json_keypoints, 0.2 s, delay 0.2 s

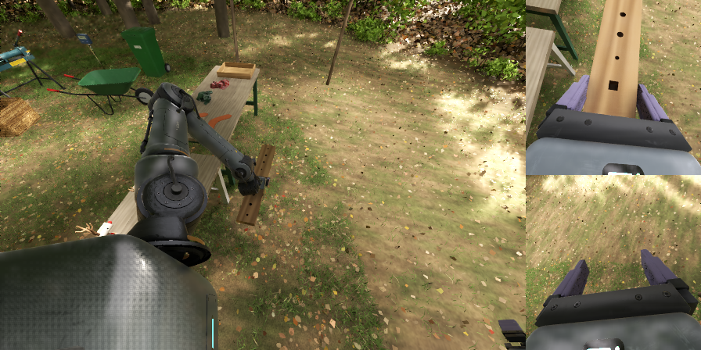R 732 -100 1353, 75 16 -64, 10 -99 -13, 94. L 245 587 1195, 28 65 -71, 92 -40 -1, 82. Base. Head 80 52. Camera 173 74 1889, 11 61 -79, 98 -18 0
{"right": {"points": [641.5, -119.7, 1429.9, 725.8, -44.2, 1360.3, 737.5, -156.6, 1345.9]}, "left": {"points": [211.8, 509.2, 1280.2, 291.9, 566.8, 1195.0, 198.4, 607.5, 1195.7]}, "base": [0.0, 0.0, 0.000], "head": [1.395, 0.909]}

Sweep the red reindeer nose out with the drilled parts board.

{"right": {"points": [641.6, -119.5, 1430.0, 725.9, -44.0, 1360.4, 737.6, -156.5, 1346.0]}, "left": {"points": [215.9, 511.5, 1281.0, 290.4, 571.2, 1195.0, 205.7, 606.9, 1195.5]}, "base": [0.1, 0.0, 0.000]}
